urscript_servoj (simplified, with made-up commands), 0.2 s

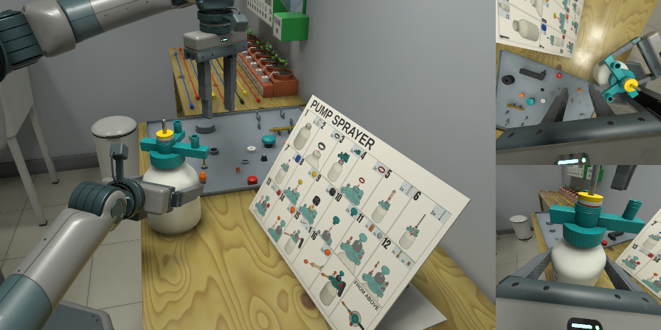R joints 56 23 -77 118 -117 38 -1, 456 188 93, 1 91 -42, 100 -1 0, 117. L joints 107 54 -92 114 105 -97 30, 530 297 238, -1 -1 -100, -50 -87 1, 51. Torso joints 631. Base. Camera 836 -485 593, -25 82 -51, 96 29 0
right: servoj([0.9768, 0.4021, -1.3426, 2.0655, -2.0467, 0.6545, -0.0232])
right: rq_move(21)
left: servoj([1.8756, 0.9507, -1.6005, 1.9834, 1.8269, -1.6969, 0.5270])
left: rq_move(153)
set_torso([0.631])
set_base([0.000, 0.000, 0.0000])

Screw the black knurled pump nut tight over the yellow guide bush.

right: servoj([0.9774, 0.4014, -1.3427, 2.0650, -2.0458, 0.6551, -0.0231])
right: rq_move(41)
left: servoj([1.8381, 1.0081, -1.6671, 1.8351, 1.7380, -1.6604, 0.8920])
left: rq_move(147)
set_base([0.000, 0.000, 0.0003])
